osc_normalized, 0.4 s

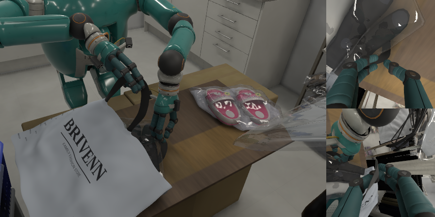R 663 -91 239, 86 28 -42, 46 -12 88, 0, tips 0 0 144, 12 1 145, -12 -1 146. L 681 -6 40, 16 -14 -98, -29 94 -18, 12, tips 0 15 145, 12 -13 147, -12 -14 147. Camera 1187 -364 618, -66 45 -60, 53 85 6

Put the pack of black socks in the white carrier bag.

[0.000, 0.000, 0.000, 0.000, 0.000, 0.000, 1.00, 0.000, 0.000, 0.000, 0.000, 0.000, 0.000, 0.000, 0.000, 0.000, 0.002, -0.036, -0.003, -0.065, -0.029, 0.084, 0.78, 0.000, 0.000, 0.000, 0.000, 0.000, 0.000, 0.000, 0.000, 0.000]
